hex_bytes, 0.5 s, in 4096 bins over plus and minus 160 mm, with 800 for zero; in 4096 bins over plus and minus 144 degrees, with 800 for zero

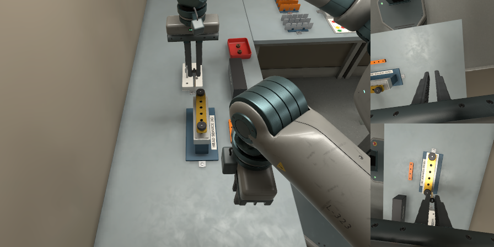R 0 489 568, 0 100 0, -100 0 2, 13. L 85 490 190, 0 100 0, -1 0 -100, 16. Base. Camera 729, -4 79 61, 100 5 0

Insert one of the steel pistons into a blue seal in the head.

BB774B9A7800800800FEC801805801800800800E0B800800800
